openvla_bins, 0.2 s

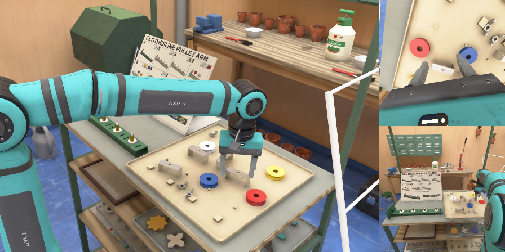R 133 128 984, -3 87 50, -99 -7 7, 69. Camera 667, 2 -87 -49

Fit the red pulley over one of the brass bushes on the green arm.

150 140 117 129 116 121 159
